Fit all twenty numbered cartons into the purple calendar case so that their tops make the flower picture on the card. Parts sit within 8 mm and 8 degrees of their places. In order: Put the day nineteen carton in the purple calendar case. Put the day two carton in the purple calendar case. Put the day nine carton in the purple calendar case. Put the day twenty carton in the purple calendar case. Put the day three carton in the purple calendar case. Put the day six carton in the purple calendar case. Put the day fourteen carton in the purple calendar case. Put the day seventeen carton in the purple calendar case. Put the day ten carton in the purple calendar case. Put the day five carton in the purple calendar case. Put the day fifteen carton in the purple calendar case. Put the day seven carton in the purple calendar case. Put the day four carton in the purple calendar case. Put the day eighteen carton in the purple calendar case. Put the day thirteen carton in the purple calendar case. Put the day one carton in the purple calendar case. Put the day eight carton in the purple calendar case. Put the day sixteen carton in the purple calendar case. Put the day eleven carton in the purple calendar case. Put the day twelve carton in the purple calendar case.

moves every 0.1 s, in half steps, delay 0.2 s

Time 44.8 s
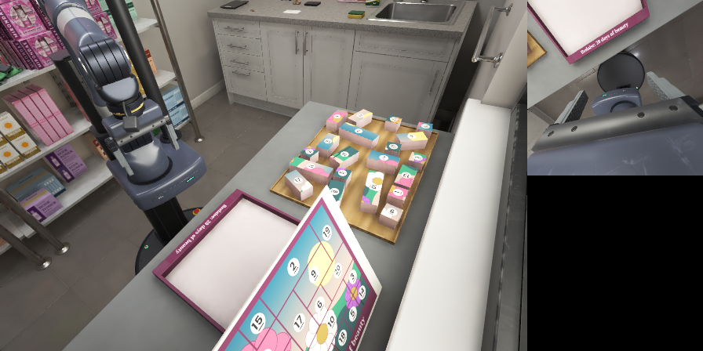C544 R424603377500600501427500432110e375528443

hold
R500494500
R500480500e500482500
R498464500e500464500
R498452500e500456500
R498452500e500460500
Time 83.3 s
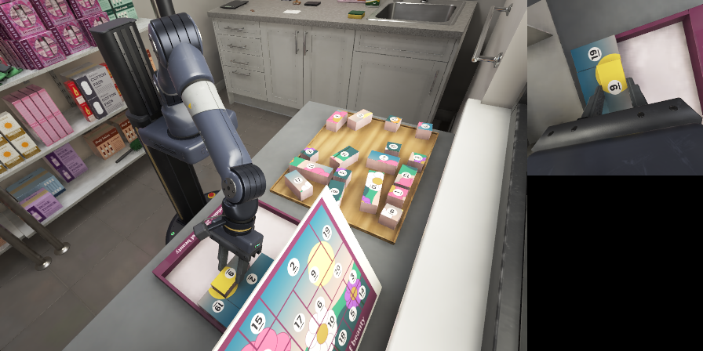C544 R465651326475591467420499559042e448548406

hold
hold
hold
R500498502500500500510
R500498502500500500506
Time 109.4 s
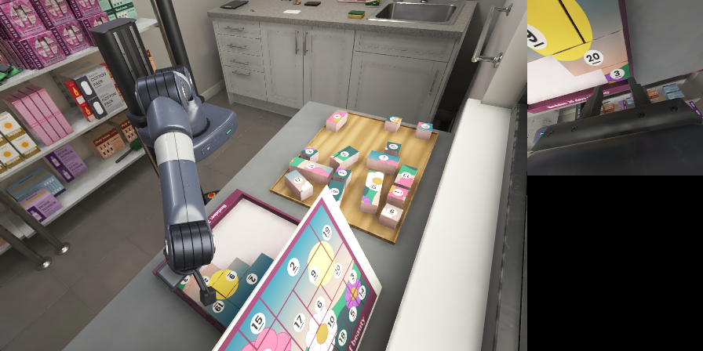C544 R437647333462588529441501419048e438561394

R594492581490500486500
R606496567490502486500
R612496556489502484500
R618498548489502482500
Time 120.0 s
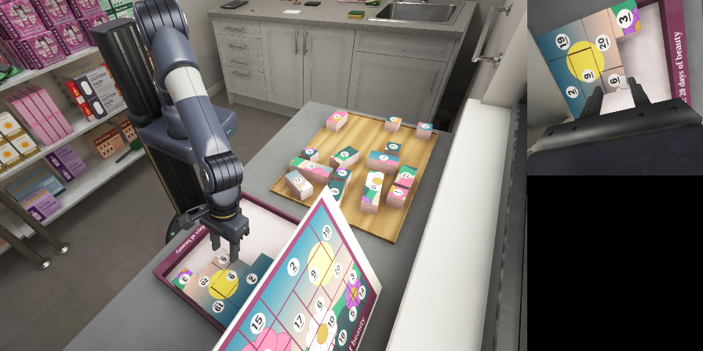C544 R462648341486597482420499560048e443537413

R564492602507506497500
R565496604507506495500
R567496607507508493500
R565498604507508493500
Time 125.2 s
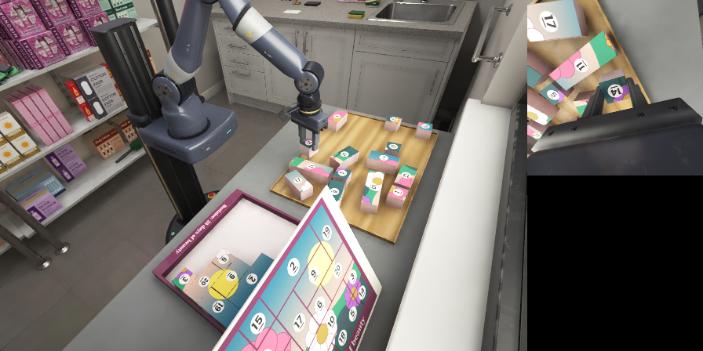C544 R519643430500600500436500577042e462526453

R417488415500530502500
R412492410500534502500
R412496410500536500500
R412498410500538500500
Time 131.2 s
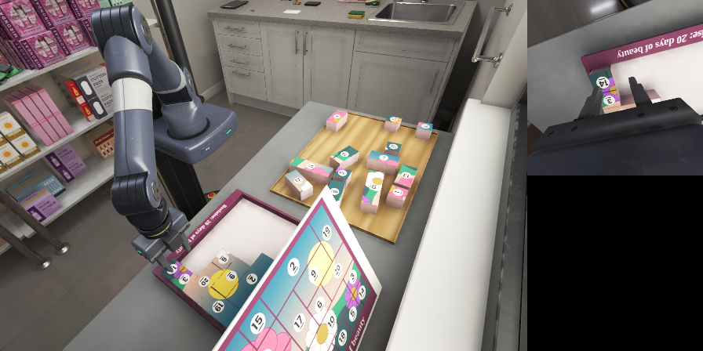C544 R438647340500600502551498586060e425538407

R594492581500460500500
R594496581500458500500
R594498581500456500500
R594498579500456498500
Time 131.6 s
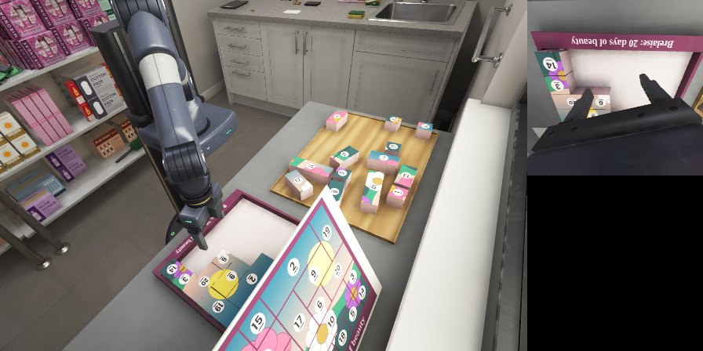C544 R458645357500600501523499597094e435531417

R596498581500456498500
R594500581500456500500
R592502578500458500500
R592504578502460498500
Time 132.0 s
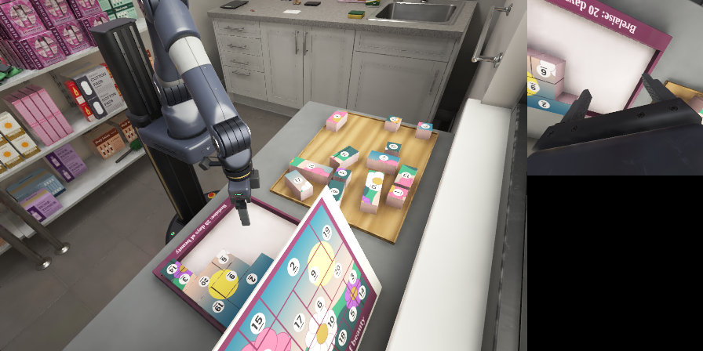C544 R479645375499600500490500599095e445529426

R594504579502460498500
R592506578500464498500
R587508574500468498500
R567508558500476500500
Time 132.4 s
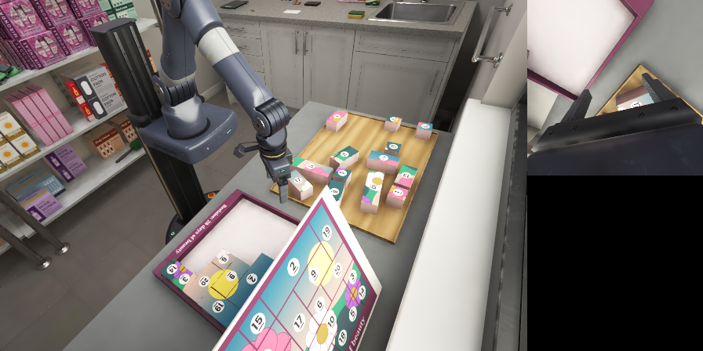C544 R499646391499600500462499592095e455529433

R544508538502486500500
R521506520502494498500
R505502505500498498500
R498498500
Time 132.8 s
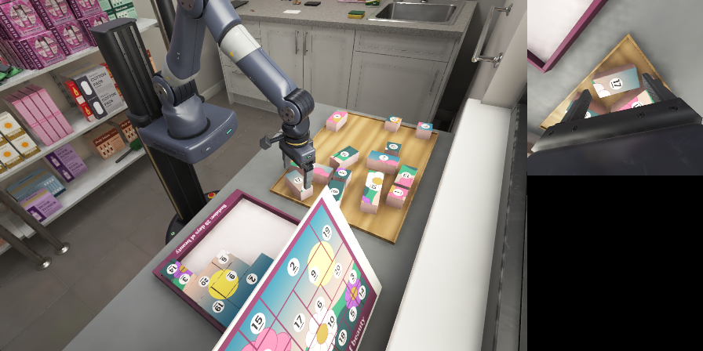C544 R510648400499600501450499587095e461531437

hold
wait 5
R496498499
hold
hold
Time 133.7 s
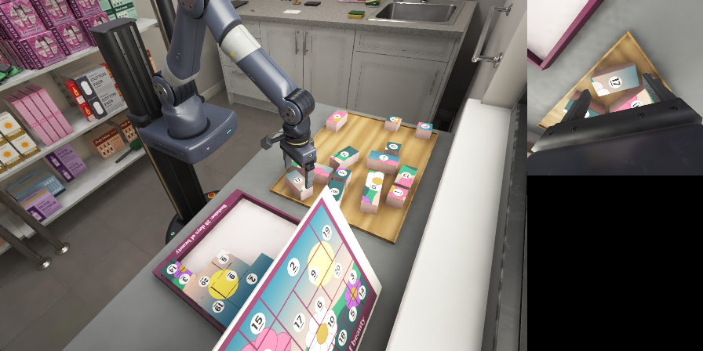C544 R510648400499600501450499587095e461531437

R498500500
hold
R498502500
R498512502
R500524502
R500526502
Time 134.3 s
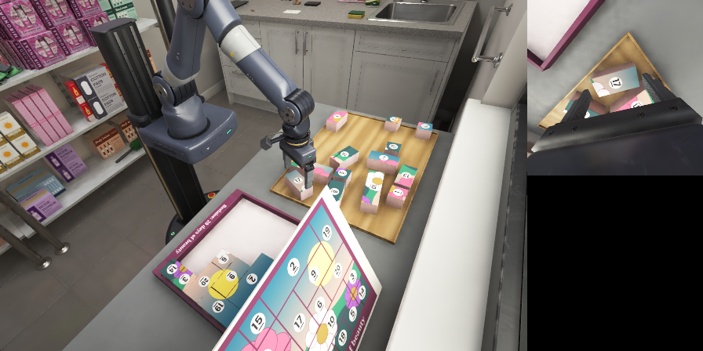C544 R510649400499600501450499587095e462532436

R498524500
hold
R498504500
hold
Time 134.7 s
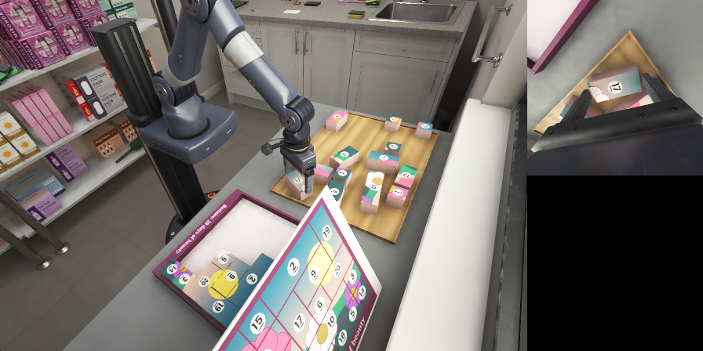C544 R510654400499600501450499587095e464534435

R498498502500500500487
hold
hold
hold
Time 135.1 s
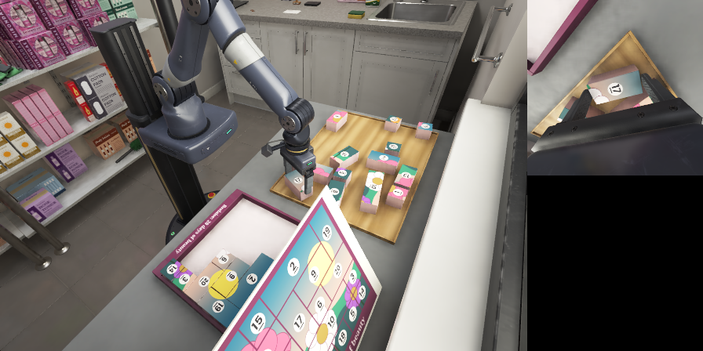C544 R510654400499600501450499587088e464534435

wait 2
R498478500500500500490
R498454500
R496438497500496500500
R493436493500490500500
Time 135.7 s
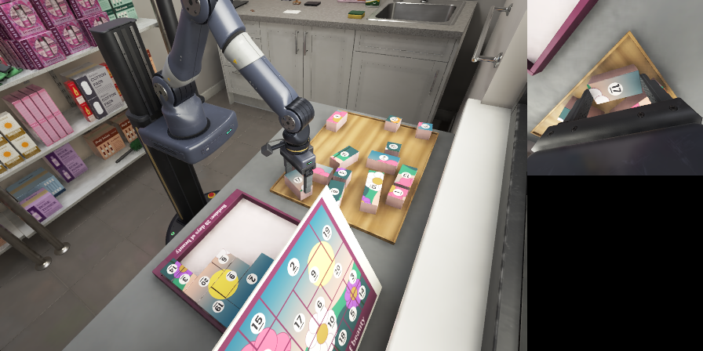C544 R510650400499600501450499587087e462532436

R485450481500474500500
R479472470500456500500
R474486461500442500500
R469490456500432500500
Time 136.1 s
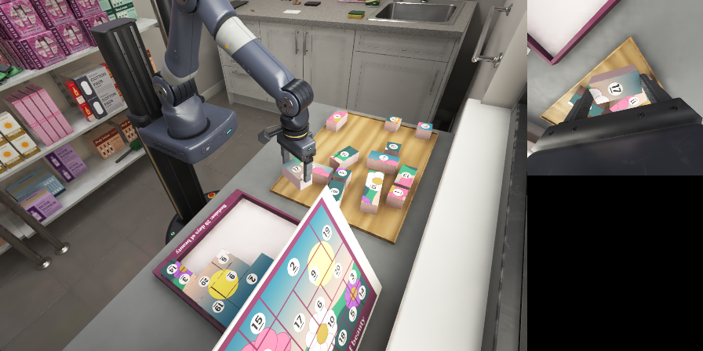C544 R508640397499600501438499579086e456528437

R469492458500428500500
R470494460500430500500
R474498463500430500500
R474498463498428500500
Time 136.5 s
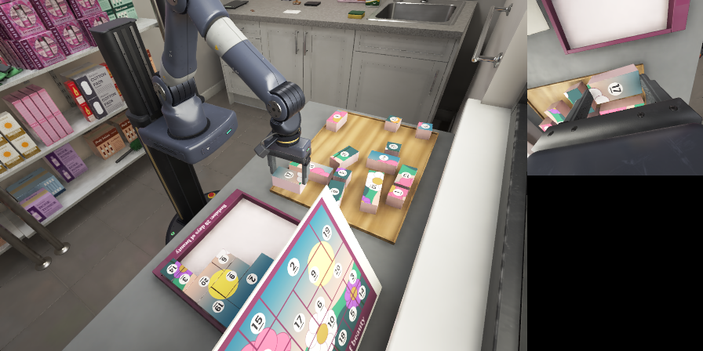C544 R502638388499600501408499539086e453528434

R473498465498430500500
R473498465500428500500
R475498465500428500500
R475498465500428500500
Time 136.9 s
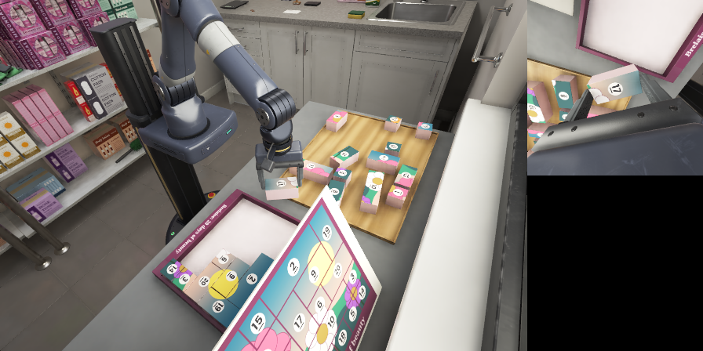C544 R496638380500600500401500487086e451529430

R475498467500430500500
R475500467500430500500
R475500467498430500500
R475500467498428500500
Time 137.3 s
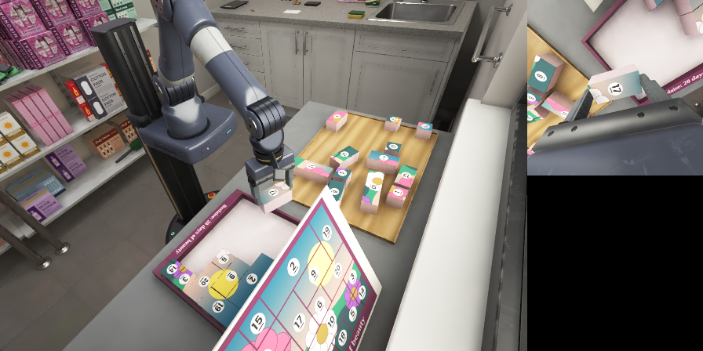C544 R491638373500600501422501438086e449530426

R475500467500428500500
R475500467500428500500
R473500467498428500500
R473500467498428500500
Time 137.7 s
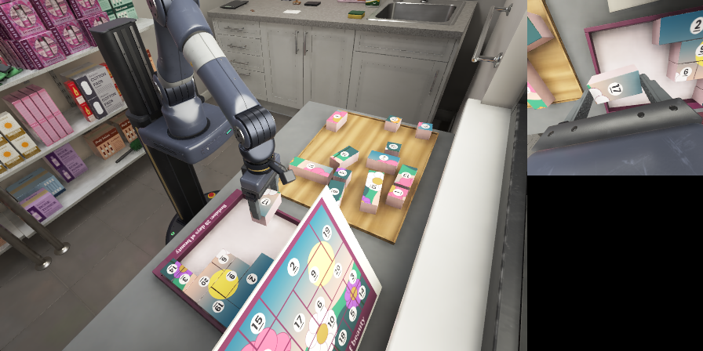C544 R485638365500600501471501404086e447532422

R473500465500430500500
R472502463500428502500
R472502463498430500500
R470504462500430500500
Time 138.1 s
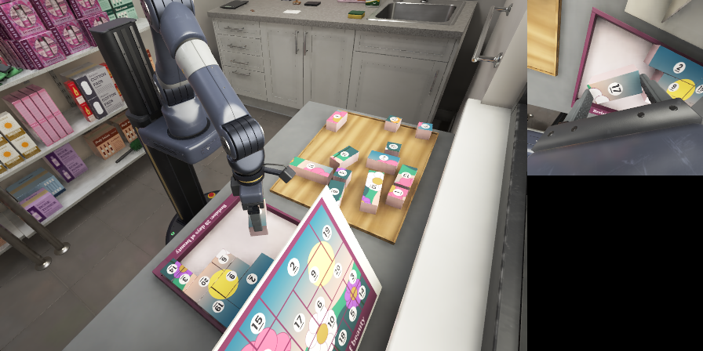C544 R480639358500600501518501402086e445534418

R468504460500430500500
R468508460498434500500
R475508467498450500500
R482506477500466500500
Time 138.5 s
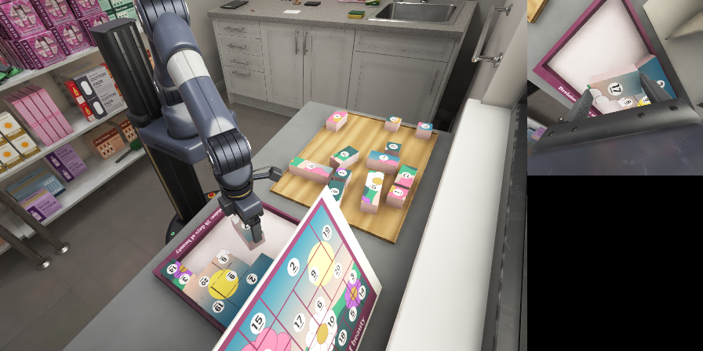C544 R473640348500600501570501428086e442537413

R490504488500482500500
hold
hold
R500498502500500500500
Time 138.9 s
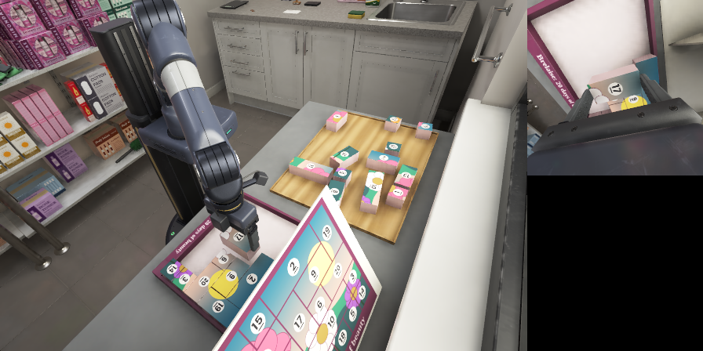C544 R471642345500600501580500440086e441539410

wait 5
R499498504
hold
hold
hold
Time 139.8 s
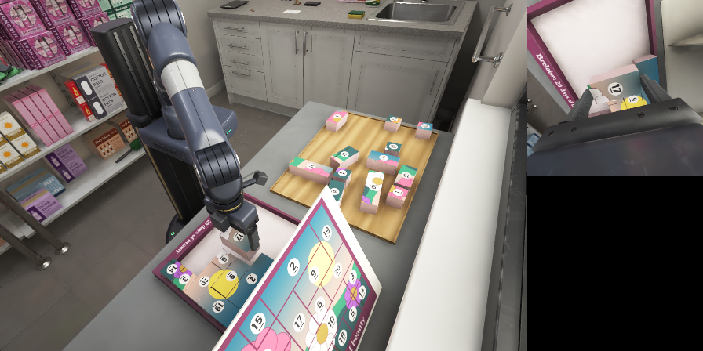C544 R471642345500600501580501440086e441539411

R498504502500498500500
R498512502
R498520502
R498524500
R499526496
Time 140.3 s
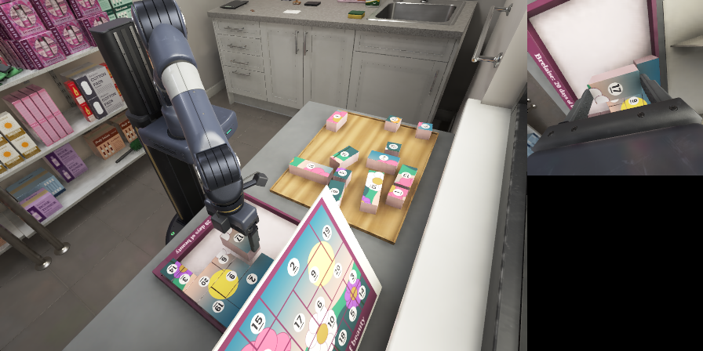C544 R471645345500600501581501441086e442540410

R499528494
R501528494
R501522496498500500500
R500510500
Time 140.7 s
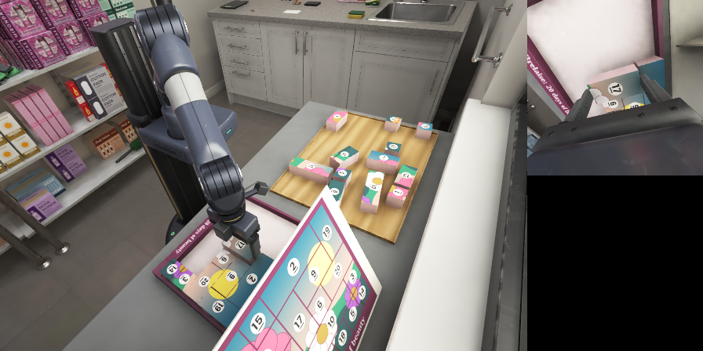C544 R471651344500600502581501441086e443544407

R498502502
hold
hold
R500498502500500500510
R500498502500500500506
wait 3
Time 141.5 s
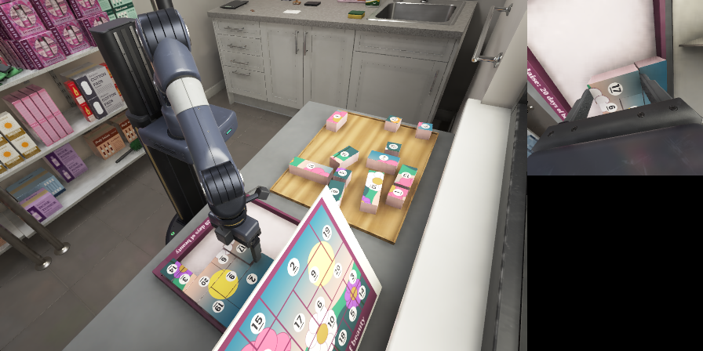C544 R471652343500600501581500441086e443545406

hold
hold
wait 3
R509484506
R524468514
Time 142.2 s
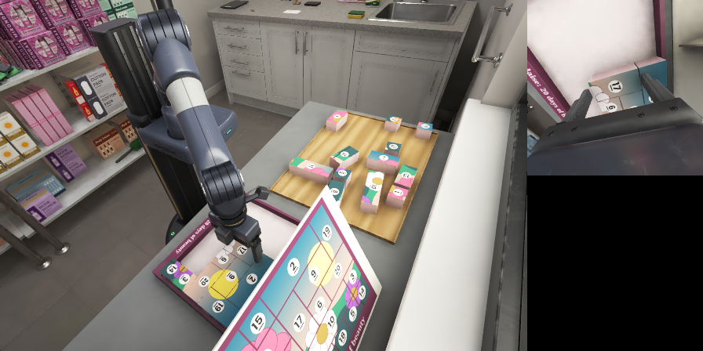C544 R471652343500600501581500441092e443545406

R554466529500496500500
R584476545500494500460
R604486554500494500460
R612490559500492500460
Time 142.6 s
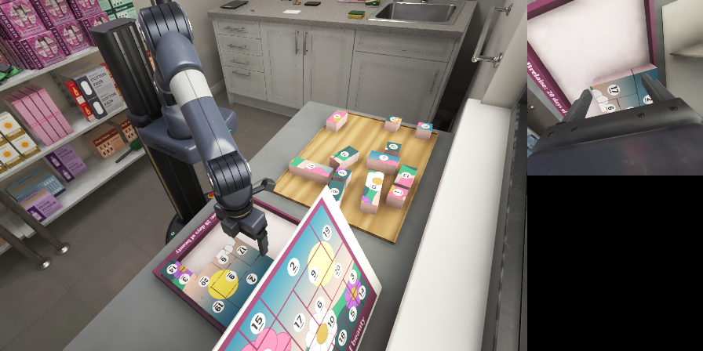C544 R479647348500600501582500443092e448542411

R610496559500492500467
R612498559500490500500
R610498559500490500500
R612498559500492498500
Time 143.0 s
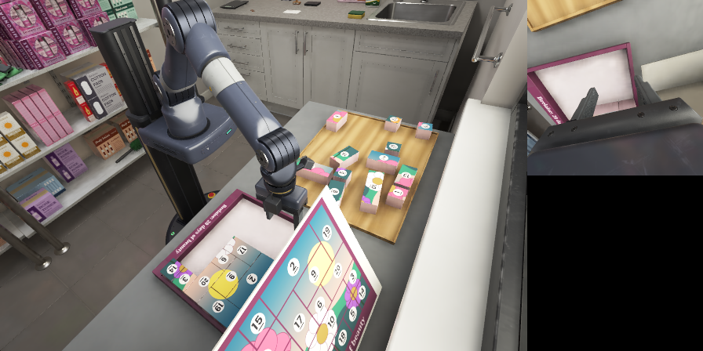C544 R504646360499600501585501447059e460544417

R612500559500492498500
R610502557500490500500
R612504558500490500500
R612504559500492498500
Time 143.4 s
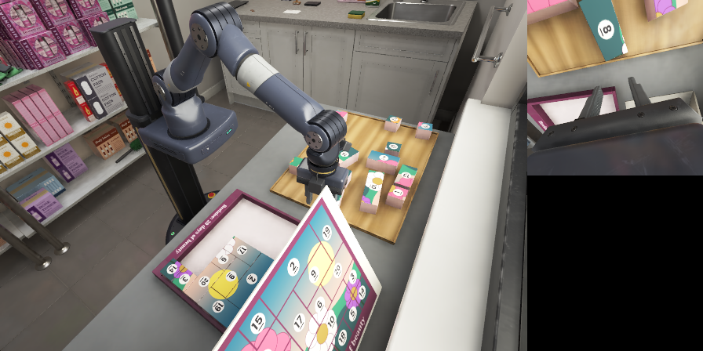C544 R528646372499600500588501453049e473552423

R608506557500492498500
R600508554500492498500
R578512542
R554510529500498498500
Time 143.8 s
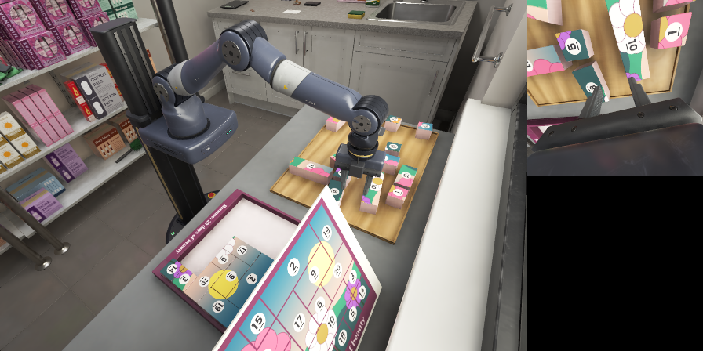C544 R555647386499600500592501460049e486566428

R526504513
R506500503
hold
hold
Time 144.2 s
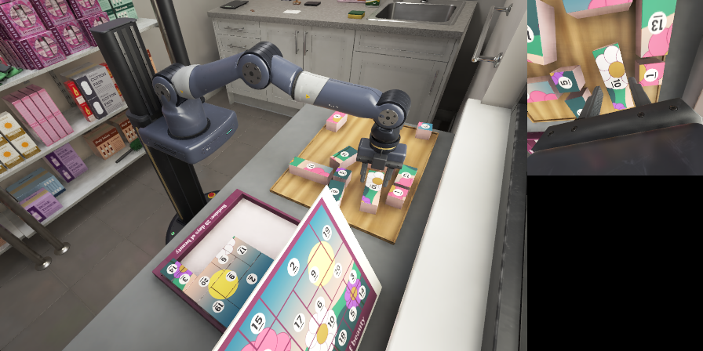C544 R563649389499600500592501461049e490575430

hold
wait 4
R496498499
hold
hold
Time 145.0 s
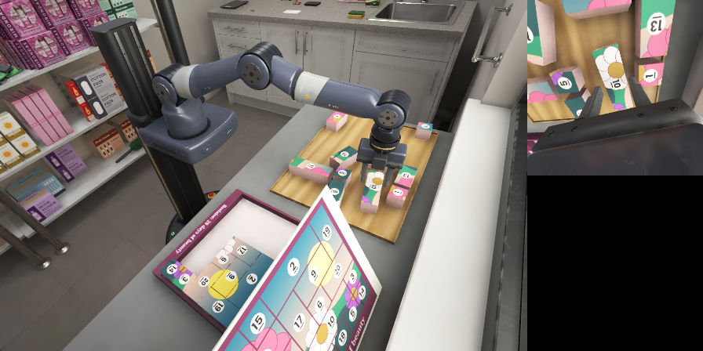C544 R563649389500600501592501461049e490574430

hold
R498508498
R499518496
R498524498
R498520500
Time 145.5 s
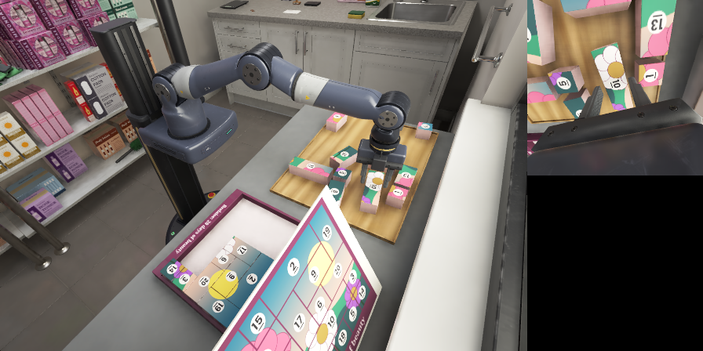C544 R563652389500600501592501461049e490576429

R498512502
hold
hold
R498498500500500500486
